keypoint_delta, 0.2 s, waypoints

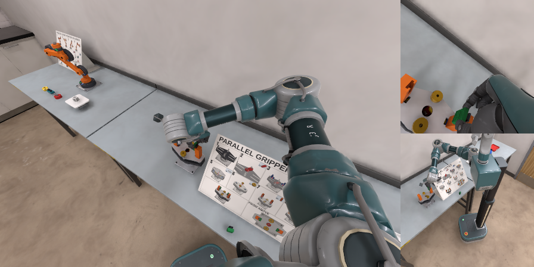R -21 515 381, 0 100 -1, 58 1 82, 10, tips 17 28 124, 15 61 125, 7 45 62, -10 43 56, -22 42 51. Base. Camera 1516, 0 76 65, 100 0 0

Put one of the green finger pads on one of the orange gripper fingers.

R501505499505501509493501492t502517495i502483494m500500500r500499500l500500500 B500500500
